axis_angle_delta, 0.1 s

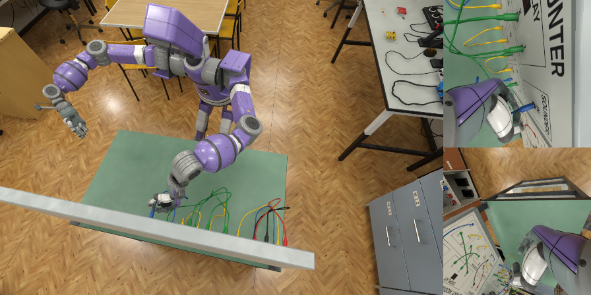R 574 -346 269, 44 89 14, 7 12 -99, 10, tips 18 29 107, 18 65 108, 6 44 74, -10 40 66. L 722 164 325, 66 -71 -26, 2 -34 94, 0, tips 18 -36 106, 19 -53 108, 6 -43 74, -10 -40 66. Base. Camera 764 470 1018, -43 -23 -87, -41 91 -4

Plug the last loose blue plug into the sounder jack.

right position: 0.0 0.0 0.0; thumb: 0.0 0.0 0.0; index: 0.0 0.0 0.1; middle: 0.0 0.0 0.0; ring: 0.0 0.0 -0.1
left position: 0.1 0.0 0.0; thumb: 0.2 -1.7 -1.0; index: 0.3 1.7 -1.1; middle: 0.0 0.0 -0.3; ring: 0.0 0.0 -0.3
